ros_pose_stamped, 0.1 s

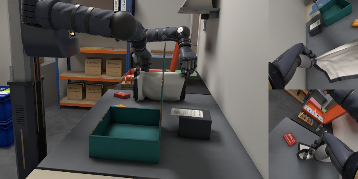R 414 124 153, 0 1 -100, 16 99 1, 0, tips 16 35 123, 21 47 125, 4 43 124, -12 47 122, -28 49 110. L 634 123 153, 0 0 -100, -23 97 0, 0, tips 15 -40 125, 21 -53 126, 3 -50 125, -12 -47 121, -27 -49 109. Base. Camera 523 -1161 386, -10 97 -24, 99 11 3
right_pose: {position: {x: 0.4140, y: 0.1237, z: 0.1532}, orientation: {x: 0.082, y: 0.997, z: 0.003, w: 0.002}}
right_gripper: {position: 0.0000}
right_thumb: {thumb_x: 0.0161, thumb_y: 0.0349, thumb_z: 0.1227}
right_index: {index_x: 0.0212, index_y: 0.0474, index_z: 0.1247}
right_middle: {middle_x: 0.0037, middle_y: 0.0432, middle_z: 0.1236}
right_ring: {ring_x: -0.0121, ring_y: 0.0473, ring_z: 0.1218}
right_little: {little_x: -0.0277, little_y: 0.0491, little_z: 0.1095}
left_pose: {position: {x: 0.6342, y: 0.1234, z: 0.1533}, orientation: {x: -0.116, y: 0.993, z: -0.001, w: 0.000}}
left_gripper: {position: 0.0000}
left_thumb: {thumb_x: 0.0152, thumb_y: -0.0400, thumb_z: 0.1247}
left_index: {index_x: 0.0215, index_y: -0.0526, index_z: 0.1263}
left_middle: {middle_x: 0.0035, middle_y: -0.0499, middle_z: 0.1252}
left_ring: {ring_x: -0.0121, ring_y: -0.0471, ring_z: 0.1212}
left_little: {little_x: -0.0272, little_y: -0.0486, little_z: 0.1088}
base: {forward: 0.0000, left: 0.0000, turn_left: 0.000}

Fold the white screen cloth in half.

right_pose: {position: {x: 0.4154, y: 0.0845, z: 0.1221}, orientation: {x: 0.082, y: 0.997, z: 0.001, w: 0.000}}
right_thumb: {thumb_x: 0.0201, thumb_y: 0.0692, thumb_z: 0.1046}
right_index: {index_x: 0.0180, index_y: 0.0260, index_z: 0.1133}
right_middle: {middle_x: 0.0052, middle_y: 0.0351, middle_z: 0.1191}
right_ring: {ring_x: -0.0121, ring_y: 0.0480, ring_z: 0.1217}
left_pose: {position: {x: 0.6357, y: 0.0852, z: 0.1221}, orientation: {x: -0.117, y: 0.993, z: -0.002, w: 0.001}}
left_thumb: {thumb_x: 0.0209, thumb_y: -0.0813, thumb_z: 0.1005}
left_index: {index_x: 0.0183, index_y: -0.0254, index_z: 0.1123}
left_middle: {middle_x: 0.0052, middle_y: -0.0388, middle_z: 0.1188}
